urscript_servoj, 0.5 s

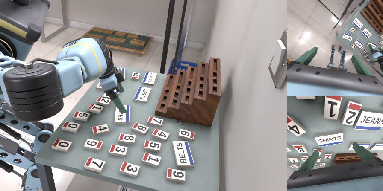R joints 150 59 -115 134 74 -73 82, 471 -249 66, 44 -1 -90, 8 100 3, 110. L joints 167 24 -94 73 -53 115 -125, 475 154 384, 0 0 -100, 0 -100 0, 110. Torso joints 331. Base. Camera 356 -959 594, 22 79 -58, 97 -21 8
servoj([2.6214, 1.0341, -2.0122, 2.3426, 1.2891, -1.2760, 1.4371]) # right
rq_move(0) # right
servoj([2.9219, 0.4269, -1.6401, 1.2682, -0.9262, 2.0100, -2.1761]) # left
rq_move(0) # left
set_torso([0.331])
set_base([0.000, 0.000, 0.0000])

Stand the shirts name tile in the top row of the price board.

servoj([2.6118, 1.0082, -2.0132, 2.3200, 1.3399, -1.3373, 1.5136]) # right
set_base([0.000, 0.000, -0.0002])
